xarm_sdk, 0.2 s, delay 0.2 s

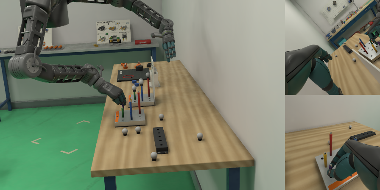R 329 -132 72, 36 38 -85, 72 -69 0, 0, tips 15 36 124, 16 56 126, 7 45 63, -10 43 55. L 582 61 243, 7 -35 -93, 7 94 -34, 96, tips 15 12 123, 21 -106 124, 4 -106 125, -13 -107 122. Camera 398 -1871 585, 2 96 -27, 100 -3 -6
right.set_servo_cartesian([328.7, -131.8, 72.1, -179.7, -31.4, 46.2])
right.set_gripper_position(0)
right.move_thumb(15.2, 36.4, 123.7)
right.move_index(16.3, 56.2, 125.5)
right.move_middle(6.5, 44.9, 63.0)
right.move_ring(-10.1, 42.9, 55.3)
left.set_servo_cartesian([582.4, 61.2, 242.7, -159.8, 5.2, 177.9])
left.set_gripper_position(850)
left.move_thumb(15.0, 12.0, 123.1)
left.move_index(21.1, -105.7, 124.2)
left.move_middle(4.0, -106.2, 125.3)
left.move_ring(-12.5, -106.9, 121.6)

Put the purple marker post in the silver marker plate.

right.set_servo_cartesian([328.0, -132.3, 64.5, -179.7, -31.4, 46.2])
right.move_thumb(15.9, 46.9, 120.6)
right.move_index(17.9, 45.8, 121.9)
right.move_ring(-10.0, 42.1, 55.8)
left.set_servo_cartesian([582.4, 61.3, 242.8, -159.8, 5.2, 177.9])
